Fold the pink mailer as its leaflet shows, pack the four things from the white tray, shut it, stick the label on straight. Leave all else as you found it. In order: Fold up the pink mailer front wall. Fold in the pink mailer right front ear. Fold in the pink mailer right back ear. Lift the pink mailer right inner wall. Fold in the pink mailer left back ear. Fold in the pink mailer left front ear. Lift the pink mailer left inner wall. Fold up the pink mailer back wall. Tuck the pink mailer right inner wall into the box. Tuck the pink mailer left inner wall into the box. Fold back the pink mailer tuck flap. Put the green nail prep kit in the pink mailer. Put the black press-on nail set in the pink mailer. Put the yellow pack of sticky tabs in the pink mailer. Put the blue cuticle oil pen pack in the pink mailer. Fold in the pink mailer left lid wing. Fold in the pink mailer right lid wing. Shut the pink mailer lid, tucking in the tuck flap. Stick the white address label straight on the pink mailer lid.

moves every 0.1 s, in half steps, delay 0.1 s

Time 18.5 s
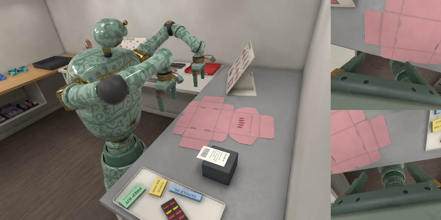C531 R489612450500600500451500413110e450558388 L537627531500600501451500413110e501552590

hold
R498494500 L498494500e497484495
R498482502e490468506 L498480500e493454486
R498466502e483444511 L498464502e488428481
R496452501498500498500e481438512 L498452502498500498500e486418478
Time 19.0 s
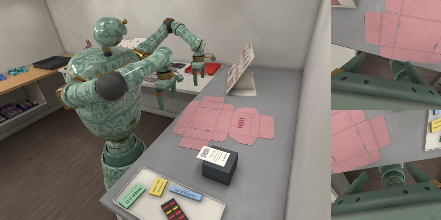C531 R489608450500600500451500413110e449552389 L537623531500600501451500413110e500543588

R496444501e481436512 L498446502e484418480
R498448500e483440513 L498448500e488428481
R500458500e485448511 L498456500e493442486
R500460500e488452510 L500458500e495446487
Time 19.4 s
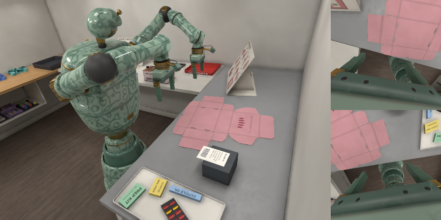C531 R488597450501600499451500413110e445539392 L536612531500600500451500413110e497527584

R500458500e488450510 L500458500e495446487
R500458500e488450510 L500458500e496448489
R500458500e488450510 L500456500e496448489
R500458498e488452510 L500460500e497448487
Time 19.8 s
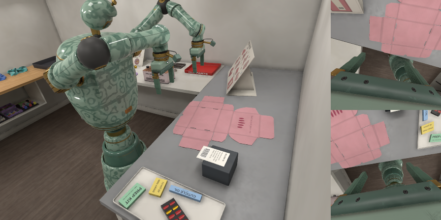C531 R488588450501600499451500413110e442528395 L536603531500600500451500413110e496515582

R500466498502500500500e490456508 L500468500e501454486
R500482500e494470507 L500480498500500500500e503468488
hold
L500500500
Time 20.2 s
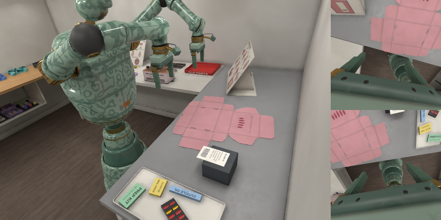C531 R488584450500600500451500413110e441521396 L536599531500600500451500413110e496508579

R500498498 L500498500500500500500
hold
hold
R498498502
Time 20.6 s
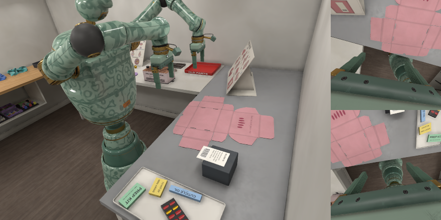C531 R489584450500600500451500413110e441521396 L537599531500600500451500413110e496508579

R499500506502502500500
R497500512508504502500
R495502521514508501500e499504496
R495502532518512502500e499508494
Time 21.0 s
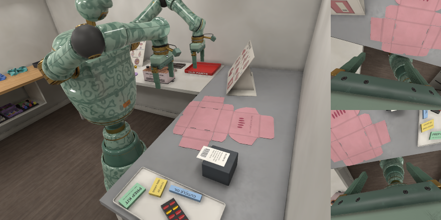C531 R488584452500600506449505414110e441522395 L537599531500600500451500413110e496508579

R494502544526516504500e500516490
R492500554534520506500e497518485
R491494559538526506500e496520483
R491486568545532510500e498526483
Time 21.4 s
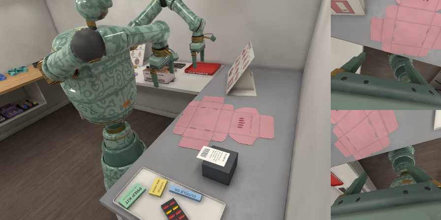C531 R487584462498597525438519424110e441525393 L537598531500600500451500413110e496508579

R492476574552536516500e496530481
R493466578556542523500e497532479
R497450577561548530500e493538476
R504436573565554537500e493544476
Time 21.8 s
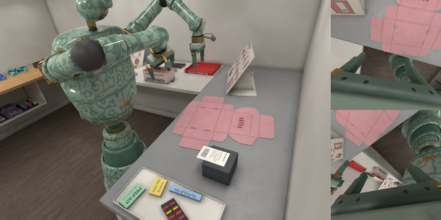C531 R486577480499576565413531462110e440533388 L537598531500600500451500413110e496508579

R513424562570558544500e488544473
R524412548574560554500e487546475
R537404529578560563500e485550474
R548406505582562572500e481550473
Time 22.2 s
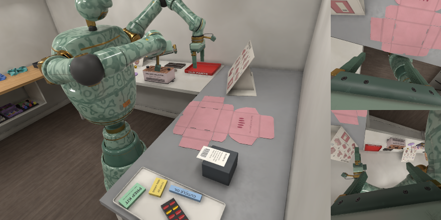C531 R490561490510540591401505509110e438539385 L537598531500600500451500413110e496508579

R562412479584562580500
R572424453587560587500
R580444428590558590500
R583472406592558592500
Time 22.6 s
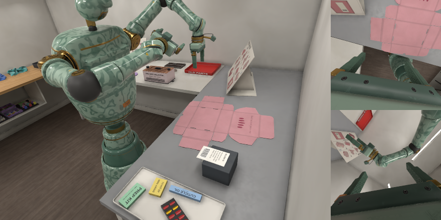C531 R504543484543497590432434530110e434549380 L537598531500600500451500413110e496508579

R578502388593556595500
R568534378593554595500e468552480
R553566373592556594500e467548482
R534592374590558592500e466548486
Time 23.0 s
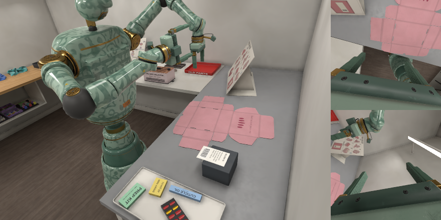C531 R522548456585494552509404474110e426563374 L537598531500600500451500413110e496508579

R510614381585558587500e464546488
R486628390580558584500e462542487
R463638401572560580500
R441638417563560576500
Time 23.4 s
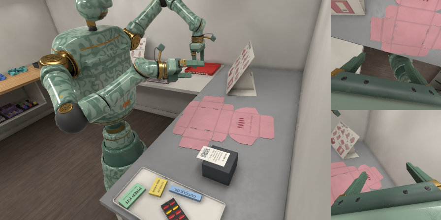C531 R521571434594526523533447422110e420570372 L537598531500600500451500413110e496508579

R424630430556560572500e466530494
R411618441546558568500e466528494
R402606451537554564500e468524495
R396592460530550558500e468522495
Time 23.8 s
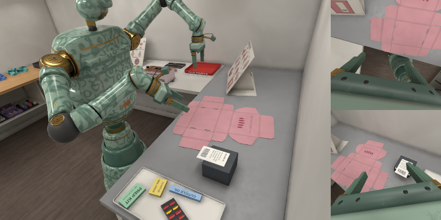C531 R505599420575566504509496400110e412578371 L537598531500600500451500413110e496508579

R397578467523544552500e470520497
R402564472516540549500e474516498
R407550475509536543500e476514499
R417538479506530536500e478512499
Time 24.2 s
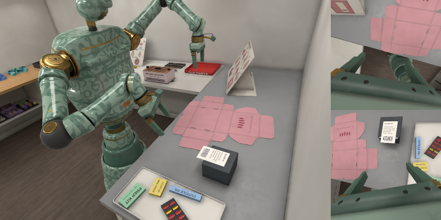C531 R483615412545589497475509404110e404582370 L537598531500600500451500413110e496508579

R426530481503526531500e480510498
R436522486502522527500e484508498
R447516488501516521500e486506499
R457512490498512516500e488504499
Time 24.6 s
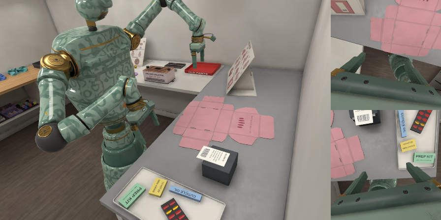C531 R468621409524597493457504410110e399585369 L537598531500600500451500413110e496508579

R469508493499510512500e492504500
R479504495500506508500e496502501
R488502497499504506500e498500500
hold
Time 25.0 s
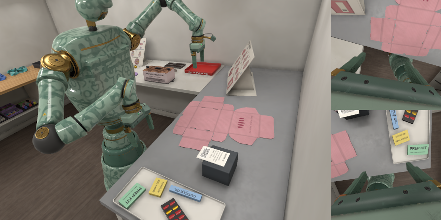C531 R462623407516598492451500413110e397586369 L537598531500600500451500413110e496508579

R500500500500500500500
hold
hold
hold
L501500506500498500500
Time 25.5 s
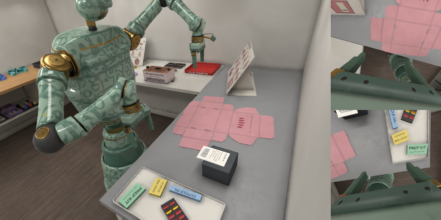C531 R462623407515598491450500413110e397586369 L537598531500600500451500413110e496508579

L502500519500494500500
L503500533500488500500e489514530
L501502549498482500500e484524546
L500508562498478502500e479532555
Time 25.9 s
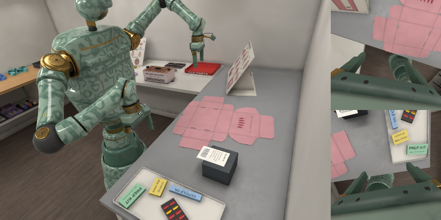C531 R462623407515598492451500413110e397586369 L537599537500600500458500409110e494511586

L497516567497474503500e476542560
L491528566497472503500e475554564
L482540562496472507500e475568564
L474552550493472511500e479584559
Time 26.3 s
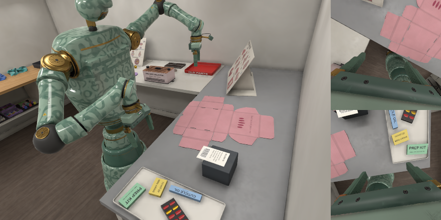C531 R462623407515598492451500413110e397585369 L535605551497600496478495403110e488523600

L470566532493474513500e480600553
L465576509493480513500e487616540
L464582480493486515500e497622522
Re498500500 L462582450495492515500e510628500
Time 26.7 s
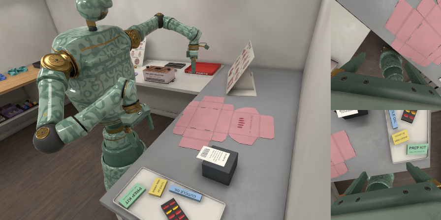C531 R462623407515598491451500413110e397586369 L529618554489599489493489401110e485540608

L464578424495498513500e521626478
L468566398496506509500e533622454
L470552378497512503500e539614435
L475536365498518498500e548594416
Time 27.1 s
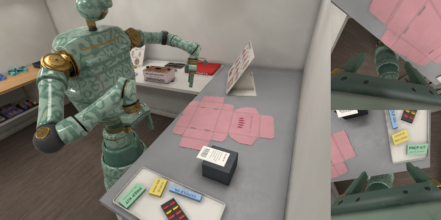C531 R462623407515598491450500413110e397586369 L522634536480597486493485401110e490568603

L476518359499522494500e553574403
L478502360501524488500e552554395
L481490367502524482500e549536390
L483478375503524478500e545520391
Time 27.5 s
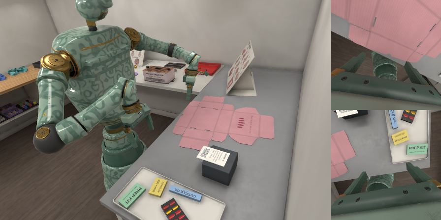C531 R462623407515598491450500413110e397586369 L517637505485598490476486404110e501585582

L483470385501522476500e540508396
L486466400500520473500e531496407
L486466415499518475500e524490419
L487468431499516477500e518486430
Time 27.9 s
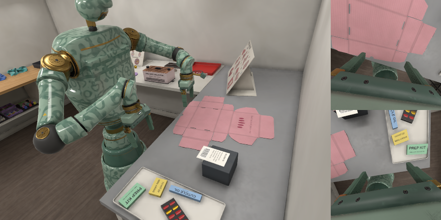C531 R462623407515598491451500413110e397586369 L514631481503600492458494409110e510587559

L489474448500512482500
L494480464499508487500
L497488479499504494500
hold
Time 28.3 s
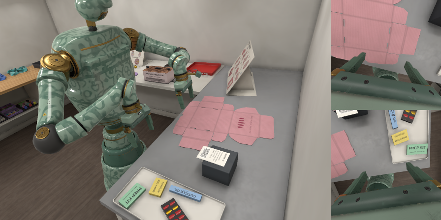C531 R462623407515598491450500413110e397586369 L512626470515599492451500413110e513584546

hold
hold
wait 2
L498498502
hold
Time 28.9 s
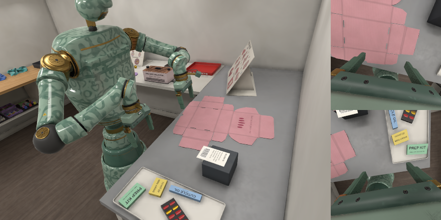C531 R462623407515598491450500413110e397586369 L512626470515599492451500413110e513584546

hold
hold
B501503501
B503512504
L502500502 B507525509
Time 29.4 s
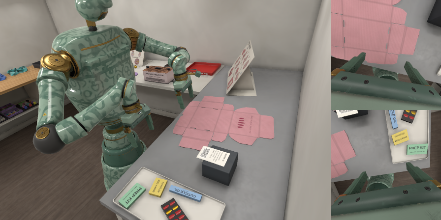C531 R462623407515598492451500413110e398586370 L512625471515599492451500413110e513584546

L505502505498500500500 B511539514
L505502505 B513549518
B514555519
B515556520
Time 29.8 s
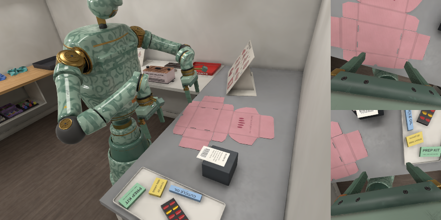C531 R477623421516598492454500411110e414586381 L525626487515598492454500411110e522584562

B515553519
B513547517
B510538514
B506525509
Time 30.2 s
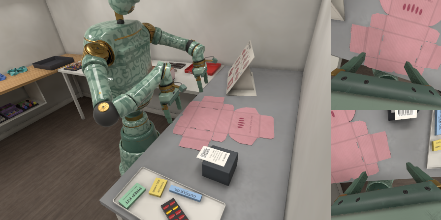C531 R499623444516599493459500409110e437586400 L542626512516598493459499409110e535584587

B503511504
hold
hold
hold
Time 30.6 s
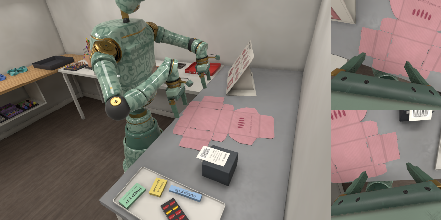C531 R504623450516598493461500408110e444586405 L546626519516598493461500408110e538584594

hold
hold
hold
R496518534502500502489 L503522478502500502500
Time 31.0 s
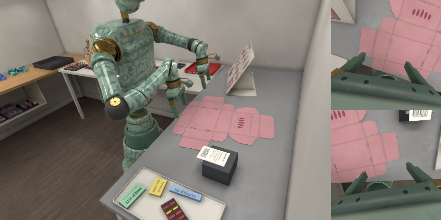C531 R504623450516598493461500408110e444586405 L546626519516598493461500408110e538584594

R496536571503500505474 L508546457
R496548591503500507500 L511564441501502504500
R494552601502502509485e555544557 L513570431503502507500
R492554607504502509500e553550567 L512574427503502507500
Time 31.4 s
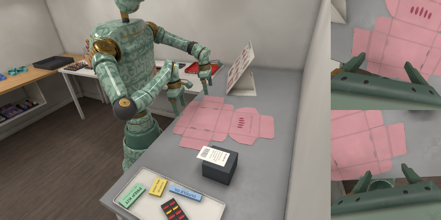C531 R503630463512599495461500408084e451590411 L548634511514599494460500408110e537589586

R492556607505500507485 L512574427501502504500
R492556607505500507500 L511576435501502504500
R492556607504500509487 L510572445
R493556605504500509500e522548585 L505562468500502500500
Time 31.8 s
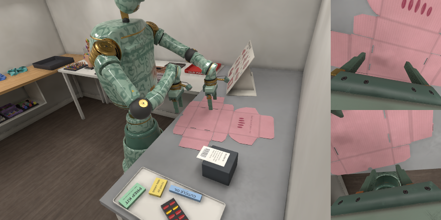C531 R502643486506600497460499409054e462601426 L551651495508600497459500409110e531596568

R493556593505500507500 L500550490
R495556558 L498540500498500500500
R497554522 L498532500
R499544504 L498526498
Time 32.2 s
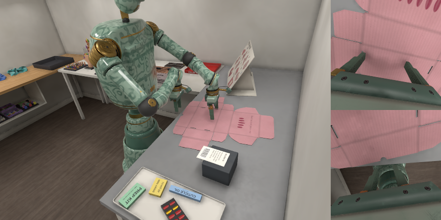C531 R501655505500600499460499409041e465610443 L552662491508600497459500409110e527599561

R498534500 L500518500
R500526498502500500500 L500518502
R503520497
R500510498
